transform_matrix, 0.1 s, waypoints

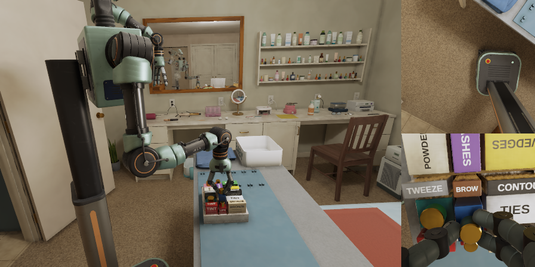R 364 -273 130, 1 -1 -100, 86 -51 2, 12, tips 0 -15 145, 12 13 147, -12 15 146. L 375 323 542, 0 0 -100, 0 -100 0, 126, tips 0 75 145, 12 -74 147, -12 -74 147. Base. Camera -119 -910 633, 50 81 -30, 85 -53 -3
right matrix: 0.512 0.859 0.013 0.364 0.859 -0.512 -0.009 -0.273 -0.001 0.016 -1.000 0.130; gripper: 0.012; thumb: 0.000 -0.015 0.145; index: 0.012 0.013 0.147; middle: -0.012 0.015 0.146
left matrix: 1.000 0.000 -0.002 0.375 0.000 -1.000 -0.002 0.323 -0.002 0.002 -1.000 0.542; gripper: 0.126; thumb: 0.000 0.075 0.145; index: 0.012 -0.074 0.147; middle: -0.012 -0.074 0.147
base: 0.000 0.000 0.000

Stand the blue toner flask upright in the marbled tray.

right matrix: 0.512 0.859 0.013 0.364 0.859 -0.512 -0.009 -0.272 -0.001 0.016 -1.000 0.129; gripper: 0.000; thumb: 0.000 -0.007 0.142; index: 0.012 0.006 0.144; middle: -0.012 0.008 0.144
left matrix: 1.000 0.000 -0.001 0.374 0.000 -1.000 -0.001 0.323 -0.001 0.001 -1.000 0.542
